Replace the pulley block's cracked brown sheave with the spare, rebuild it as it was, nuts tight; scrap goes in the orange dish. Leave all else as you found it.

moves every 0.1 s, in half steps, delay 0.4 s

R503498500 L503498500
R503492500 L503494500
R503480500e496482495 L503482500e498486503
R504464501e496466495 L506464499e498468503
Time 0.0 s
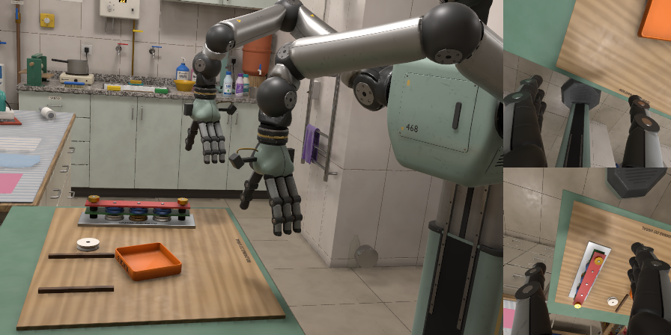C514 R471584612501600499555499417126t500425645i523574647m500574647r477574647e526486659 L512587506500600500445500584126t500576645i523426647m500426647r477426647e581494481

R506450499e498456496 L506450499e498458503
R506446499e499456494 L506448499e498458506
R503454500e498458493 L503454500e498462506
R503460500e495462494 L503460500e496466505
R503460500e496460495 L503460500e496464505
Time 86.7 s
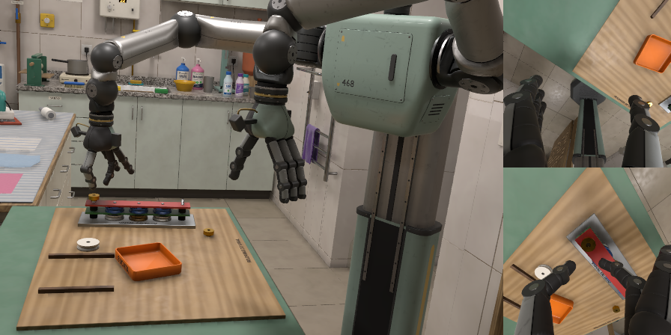C514 R410602583500600500548500588035t500473645i523602630m500526646r477603629e454503638 L509566489500600500430500571126t500576645i523426647m500426647r477426647e579470476

R495498504500608500500e497508488
R496500505500608500500e499504489
R498502506500610500500
R498504503499610502500e498506493
R500506503500610503500
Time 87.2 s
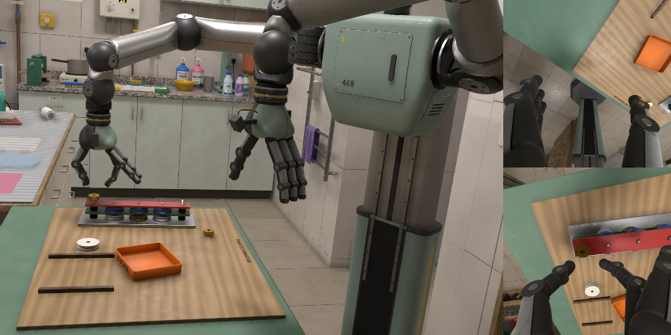C514 R408602584500600500600500504036t500472645i523602630m500526646r477603629e454505638 L509567489500600500430500571126t500576645i523426647m500426647r477426647e579470476

R502504501500608500500e497502488
R502504501500608500500
R500502500499610502500
R502504501500610500500e499508489
R502504504500608500500
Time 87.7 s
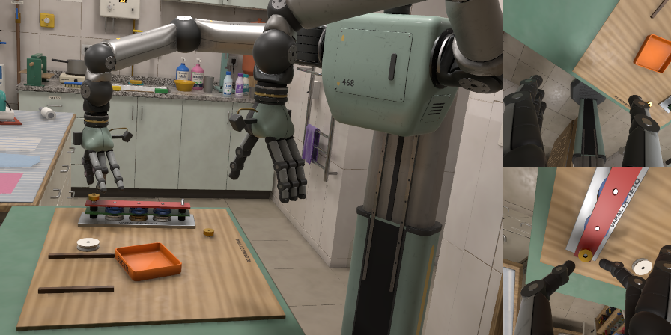C514 R407604585500600500555500417036t500472645i523602630m500526646r477603629e454507637 L509566489500600500430500571126t500576645i523426647m500426647r477426647e579469476

R503502500499608502500
R504502501499610502500e496504492
R503502502500608500500
R503502500500608500500e500508487
R504504501500596500500
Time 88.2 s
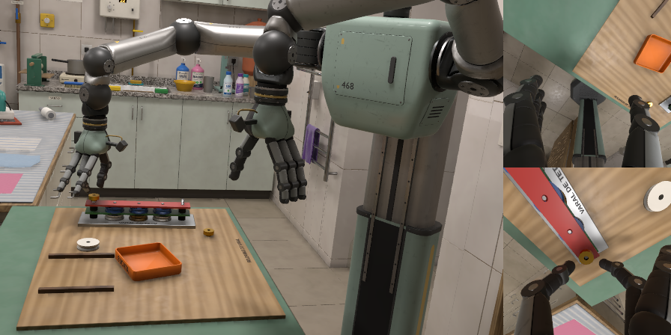C514 R406606585500600500458500409036t500472645i523602630m500526646r477603629e454508637 L509567489500600500430500571126t500576645i523426647m500426647r477426647e579471477

R503500500499578502500
R504500501499550502500
R504498501500520500500
R504498501500504500500
hold
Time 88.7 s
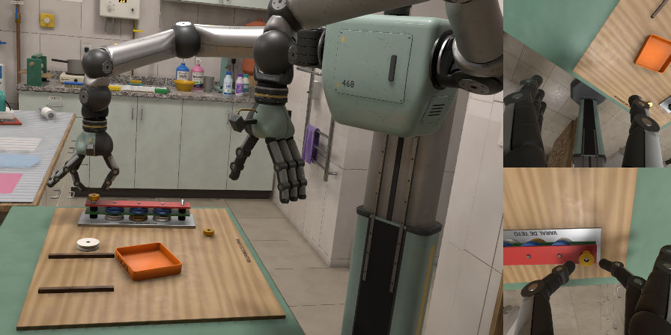C514 R406607585500600500401501484036t500472645i523602630m500526646r477603629e454510637 L509567489500600500430500571126t500576645i523426647m500426647r477426647e579470477

hold
R504506501500524500500t500504500m500496500
R504520501500556500500m500495500
R504520501500552500500t500504500e501514488
R503512502500524500500t500504500m500495500e498504486
